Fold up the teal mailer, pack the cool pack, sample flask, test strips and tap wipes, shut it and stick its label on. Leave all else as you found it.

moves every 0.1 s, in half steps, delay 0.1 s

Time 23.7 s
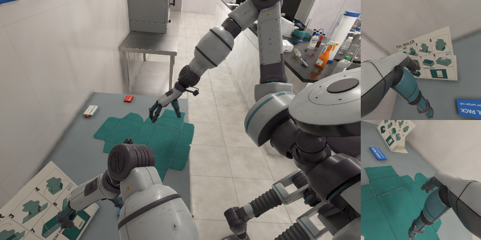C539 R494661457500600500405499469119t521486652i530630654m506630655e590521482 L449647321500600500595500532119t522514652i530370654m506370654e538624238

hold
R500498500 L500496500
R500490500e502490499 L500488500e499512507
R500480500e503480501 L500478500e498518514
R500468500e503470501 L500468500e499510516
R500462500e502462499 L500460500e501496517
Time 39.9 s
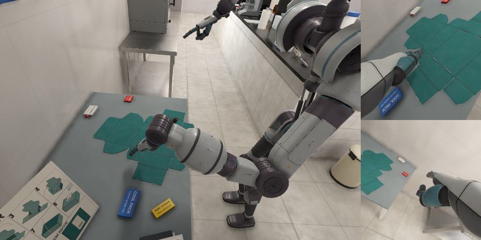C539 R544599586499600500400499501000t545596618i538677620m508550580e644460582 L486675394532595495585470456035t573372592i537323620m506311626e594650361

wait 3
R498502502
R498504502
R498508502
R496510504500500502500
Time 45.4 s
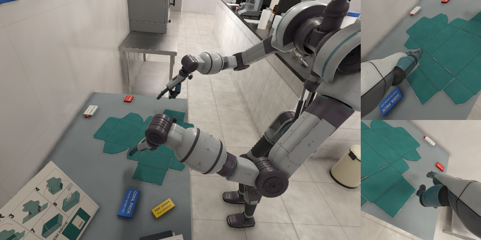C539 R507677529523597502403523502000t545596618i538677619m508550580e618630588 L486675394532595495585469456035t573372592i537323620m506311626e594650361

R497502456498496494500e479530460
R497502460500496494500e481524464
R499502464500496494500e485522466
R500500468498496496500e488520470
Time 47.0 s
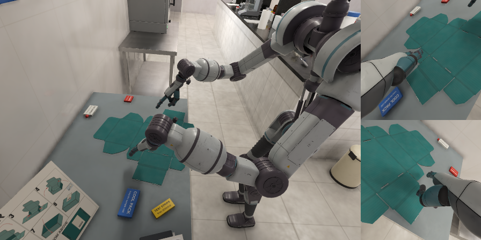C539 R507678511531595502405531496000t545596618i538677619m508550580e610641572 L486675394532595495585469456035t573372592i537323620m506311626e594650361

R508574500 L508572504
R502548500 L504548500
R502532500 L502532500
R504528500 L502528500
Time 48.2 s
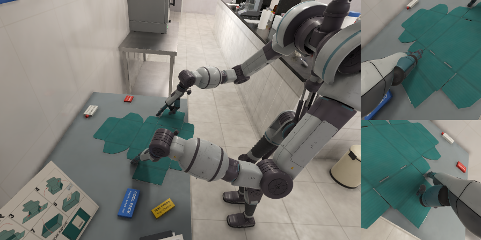C539 R508694511528596501404528495000t545596618i537678619m508550580e617645570 L487691394530595496585471456036t573372592i537323620m506309624e600654362

R512504490i501496504 L516500506m500503503
R520502484i501495506 L522498508m500502502
R520500486i503493507 L526496508m501503503
R510500498502492494500i503492508 L536496509498494496500m501503504
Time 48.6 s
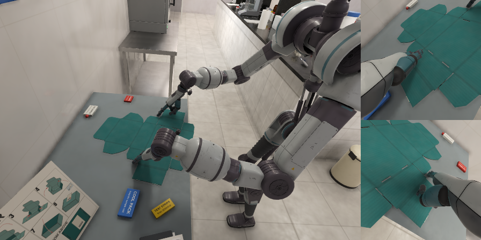C539 R510694510528596500404528496000t545596618i537678618m508550580e618646570 L490691395530595496585471457036t573372592i537323620m505309624e602655362

R498502512500484494500i503493507 L546498511500488496500m501503504
R492504522500482494500i502495505 L552500515500486496500
R492506522500482494500i502498503 L554502517500484498500
R492506520502484494500i499499502 L552502517500484498500m501502502e550522515
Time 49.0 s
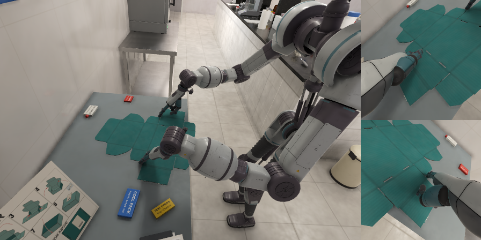C539 R510693511528596503405528488000t545596618i539674622m508550580e617644572 L498690398531595498588470462035t573372592i537323620m506310626e610658362

R494506518502486494500i496500501 L550502515500486498500
R492506516502488494500i494503497 L540502513498488496500
R490502516502490494500i491505494 L532496512498492498500
R484470516500492496500i492506492 L530472518500496502500
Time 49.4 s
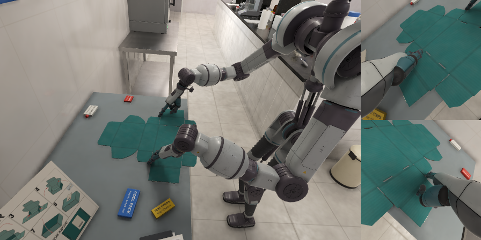C539 R509693515528596506407528478000t545596618i538676621m508550580e616641575 L509691401531595501591470472035t573372592i537323620m506311626e620662364

R476440514496490500500i496504494 L538450525498500506500
R468450520490484508500i503500500 L563454537498502512500m500499499
R470494526486476512500i506497504 L587480547496502516500
R470520532484472514500i505496505 L601500552496502518500
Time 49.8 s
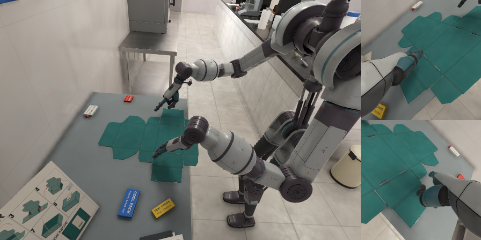C539 R504685518525597506408526469000t545596618i532681614m508550580e613637578 L517683406526597501593475474034t573372592i537323620m507312627e627664365

R466518533482470516500 L597498553498502518500m500499499
R462518531482470518500 L595502553498502516500e612508514
R460520527482470518500 L595510555498502514500
R458522525482472518500 L593518559498502508500
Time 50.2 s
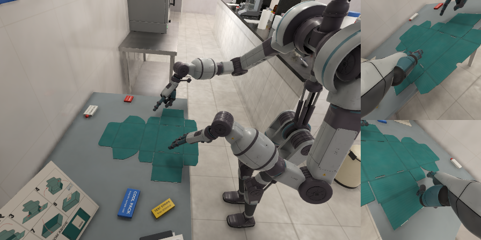C539 R497689524514599499415512448000t545596618i537677619m508550580e615635581 L536682416513599498596488473035t573372592i537323620m507310626e651666366

R456520525482472516500 L589524563
R454520523484472516500 L583530563500500500500
R450520521484472518500 L583532563
R450520517484470518500 L583532563
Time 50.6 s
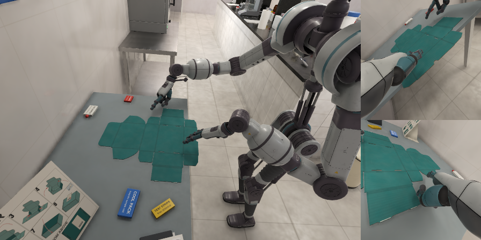C539 R487692528504599489427495431000t545596618i537677619m508550580e611635580 L554687429508600497596491473035t573372592i537323620m507310626e670666371

R450518515484470516500 L579528559
R448518511484470516500 L551518539
R446518509484472516500
R444516507484472516500 L500504500
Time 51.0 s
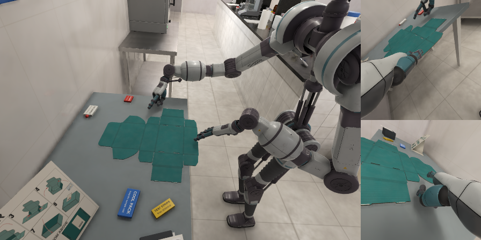C539 R476696531495597477445478419000t545596618i537677619m508550580e600636572 L569692441508600497596491473035t573372592i537323620m507310626e685664377

R444516505484472516500
R450514501486474516500 L500502498
R456510501490476514500
R466508501492480510500
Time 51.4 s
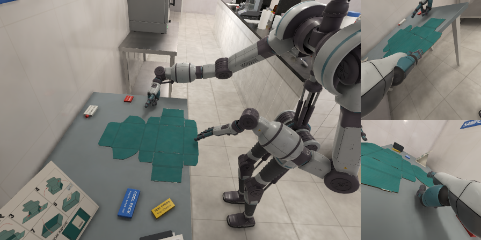C539 R465699532489592463466462414000t545596618i537677619m508550580e581632559 L569692441508600497596491473035t573372592i537323620m507310626e685663377

R480502498
hold
hold
R502498504502500500500
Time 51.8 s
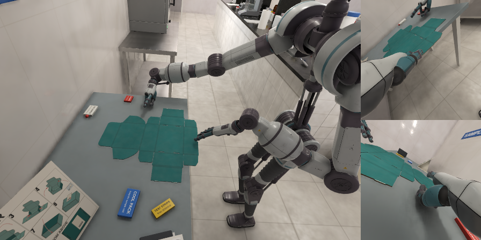C539 R460700531488590458475457413000t545596618i537677619m508550580e569624552 L569693440509600498596491473035t573372592i537323620m507310626e685663377

hold
hold
R498502500
hold
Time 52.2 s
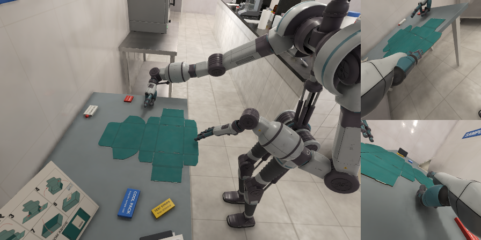C539 R460699531488590459475457413000t545596618i537677619m508550580e569624553 L569692441508600498596491473035t573372592i537323620m507310626e685664377

hold
hold
L500510498
L500520494500502500500
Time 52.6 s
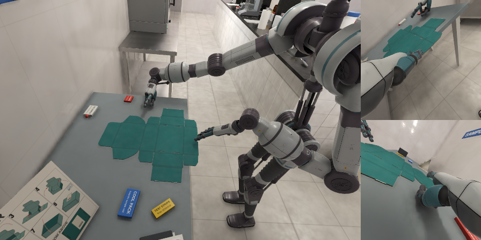C539 R460699531488590459475457413000t545596618i537677619m508550580e569624552 L569692441508600498596491473035t573372592i537323620m507310626e685664377

L502526490
L502526490
L502526492500502500500
L502524492
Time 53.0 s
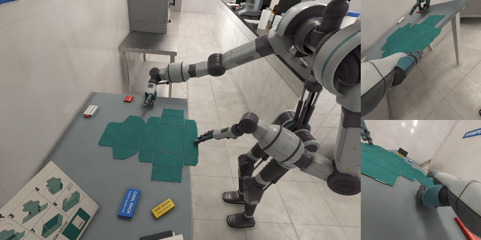C539 R460699531488590459475457413000t545596618i537677619m508550580e569624553 L570698439509600497596491472035t573372592i537323620m507310625e686663374

L502524492500502500500
L502526492m499501501
L500520494
L500512496
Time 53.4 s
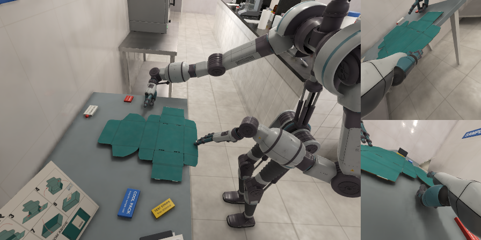C539 R460699532488590459475457413000t545596618i537677619m508550580e569624552 L570702437507600498595493470036t573372592i537323620m508307622e688661371

Lm497504505
Lm497505505
Lm496505506
Lm496506507
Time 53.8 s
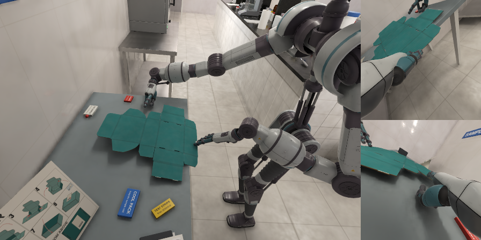C539 R460700532488590459475457413000t545596618i537677619m508550580e569624552 L570702437506600498595493470036t573372592i537323620m508308623e688661371

hold
Lm496506507
Lm497506506
hold
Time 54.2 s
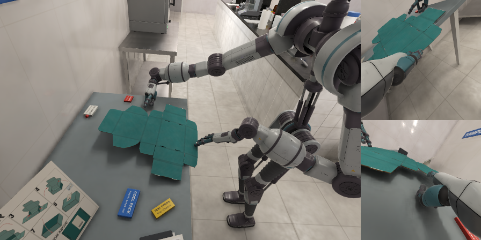C539 R460700531488590459475457413000t545596618i537677619m508550580e569624552 L570702437506600498595493470035t573372592i537323620m506310625e688661371

hold
Ri501500500 Lm498504504
Lm498503504
L500506498
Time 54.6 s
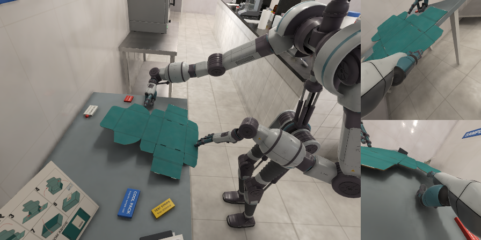C539 R460700532488590459475457413000t545596618i538677619m508550580e569624552 L570702437507600498595493470034t573372592i537323620m506312627e688661371

L500510498
Lm498502503
Lm498502503
Lm498502502
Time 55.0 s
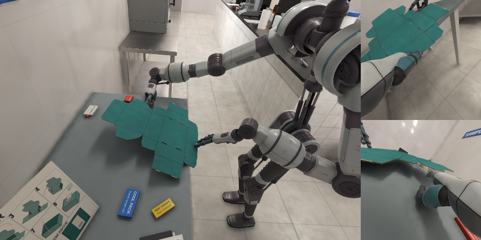C539 R460700531488590459475457413000t545596618i538677619m508550580e569624552 L570703437507600497595493470034t573372592i537323620m506311628e688661371

Lm498501500
R498502492 Lm499500500
R494502468 Lm499502501
R487500440
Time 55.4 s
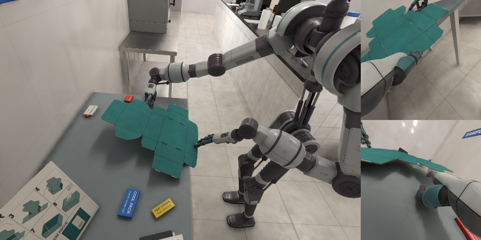C539 R460700530488590459475457413000t545596618i538677619m508550580e569624552 L570703437507600497595493470035t573372592i537323620m506311627e688661371

R485500426500502500500 Lm499502501
R485500424 Lm499502502
R485502426500502500500 Lm499503503
R483498426500502502500 L498500500
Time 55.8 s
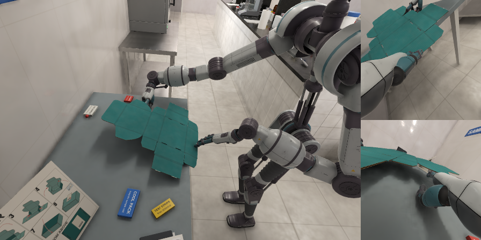C539 R457700515489591459474457413000t545596618i538677619m508550580e570628548 L570703437507600497595493470034t573372592i537323620m506311626e688661371

R483500426e500510476 L498494500
R487502432500502500500e498508478 L500486500m499503504
R491498460 L500480500
R498500486 L500478500m499501502
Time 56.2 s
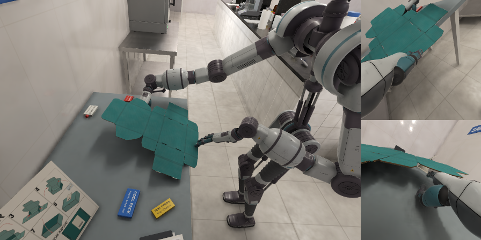C539 R454699501488591460473458413000t545596618i538677619m508550580e569630542 L570701437507600497595492470033t573372592i537323620m506314629e687661371

L500478500m500497497
L498476502500500500500m501496496
L486466512500500504500
L472464522500498510500
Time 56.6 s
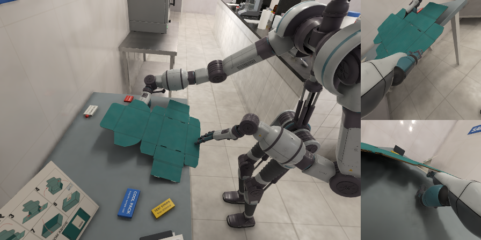C539 R454699501488591459473458414000t545596618i538677619m508550580e569630541 L569696437507600497595492471034t573372592i537323620m506311627e686662372

L453480537502498516500
L441502549502496522500e462514513
L433512553502496524500e452514503
L431514553502496526500e454512507
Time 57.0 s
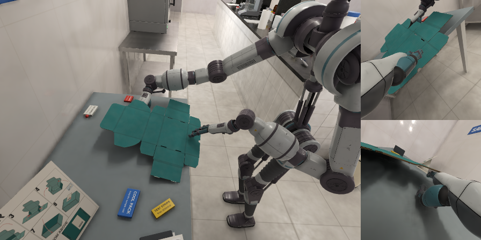C539 R454700501488591459473458414000t545596618i538677619m508550580e569631542 L559693445495600498596504473035t573372592i537323620m506310626e681665376

L431514553502498526500e448510501
L433518553502498526500e448510503
L437530547502498524500e446508495
L445542541504498520500e458506501
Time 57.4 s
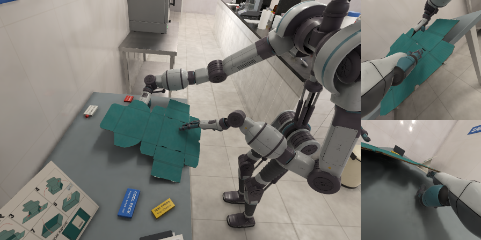C539 R454699501488591459473458414000t545596618i538677619m508550580e569630541 L544696456479598499595520475035t573372592i537323620m506310626e670667378

L466554523502498512500e482502502
Ri499500501 L490560508
L502556500m500500499
Ri499499501 L502546498m501501501
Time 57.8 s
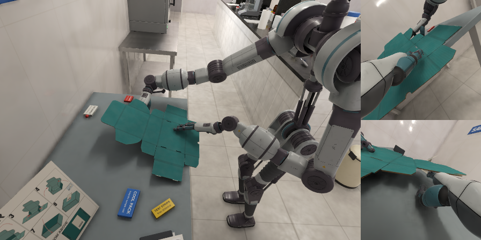C539 R454700501488591459473458414000t545596618i538678619m508550580e569630541 L537706460471596499593528477037t573372592i537323619m505307622e665668379

Ri500502496 L502542498m501504505
Ri501505493 L502542498m501504505
Ri501504493 L502532498m502506507
Ri501502497 Li501504505m502506508
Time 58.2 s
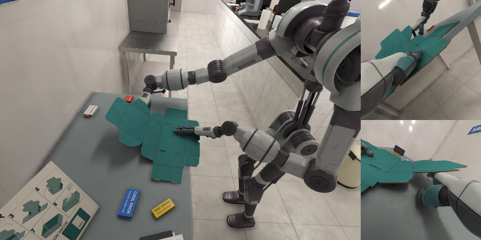C539 R454700501488591459473458414000t545596618i537680616m508550580e569630541 L537712461469595501592531477040t573372592i537318614m505305619e667668379

Ri501498502 Li502505506m502506508
Ri501496506 Li502505507m502507509
Ri501494508 Li501506507m501509510
Ri501495507 Lt499500501i501507509m501510511
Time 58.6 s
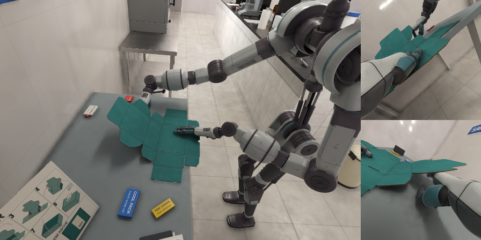C539 R454700501488591459473457414000t545596618i538677619m508550580e569630541 L537713460468595501592531477039t573372591i538318614m506306620e667668379

R498498500i500498503 Li501508510m501511512
R498496500i499501498 Li501509510m501510511
Ri499503496 Lt501500500i501508509m501510511
Li501508510m501510511
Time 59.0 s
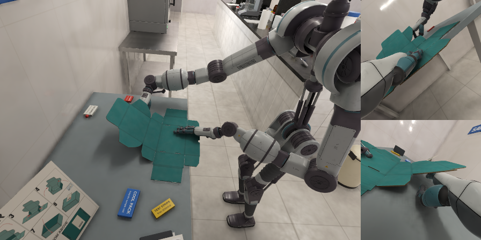C539 R454699501488591459473458414000t545596618i538675623m508550580e569630541 L537712460467595501592532477038t573372592i537320616m506308622e668668379

Ri500504495 Lt498499500i501510511m501510511
Ri500504495 Lt498499500m501510512
R506484500502498502500i500504495 Lt500500499i501511511m501511512
R518460500504494504500i500502498 Lt499499500i501510510m501512513
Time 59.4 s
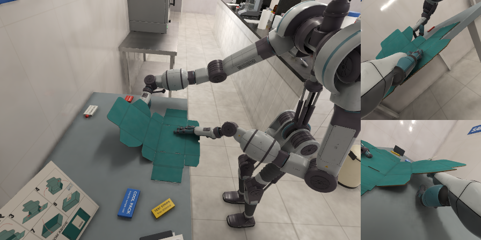C539 R454699501488591459473458414000t545596618i537679617m508550580e569630541 L536712461467594502592533477037t573372592i537321618m506309624e668668380

R528446500506488506500i500499501 L506518498t499500500i501510510
R532444500506484506500i500496505 Li501510510
R536448499510480504500i501494507 Lt497499500i501510510
R538454501516476502500i501493507 Lt498499500i501510510m501511512
